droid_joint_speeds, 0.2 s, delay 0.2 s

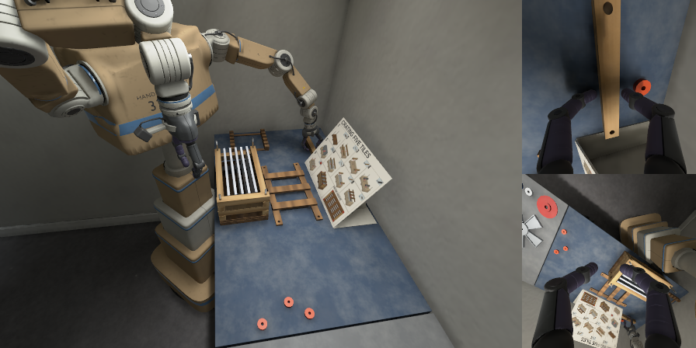R joints 133 20 -112 93 -83 40 -9, 389 -202 450, 0 0 -100, -97 23 0, 33, tips 0 -25 146, 0 24 146. L joints 66 55 -122 54 -30 4 -35, 374 610 25, 17 17 -97, 70 67 24, 36, tips 0 27 146, 0 -26 147. Torso joints 640. Base. Camera 766 -455 821, -42 61 -68, 81 58 2

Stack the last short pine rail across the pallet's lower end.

[0.00, -0.01, 0.00, -0.01, 0.00, 0.00, 0.00, 0.74, 0.000, 0.000, 0.000, 0.000, 0.000, 0.000, 0.00, 0.00, 0.00, -0.01, 0.00, 0.01, 0.00, 0.77, 0.000, -0.030, 0.000, 0.000, 0.028, -0.002, 0.000, 0.000, 0.000, 0.00]
